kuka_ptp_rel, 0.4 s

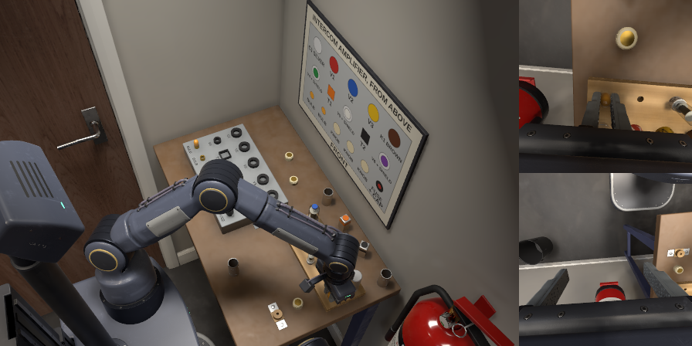R joints -19 -7 -18 107 -22 80 4, 330 -301 222, 0 1 -100, -3 100 1, 110. L joints -31 61 0 66 -19 65 42, 530 -67 36, 0 0 -100, -3 100 0, 14. Torso joints 495. Camera 166 -464 1224, 23 56 -80, 92 -39 0

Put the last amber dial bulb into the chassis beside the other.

L: PTP_REL {A1 -1.94, A2 -3.86, A3 -2.22, A4 -0.53, A5 2.69, A6 4.24, A7 9.10}
L: GRIP(8.4)
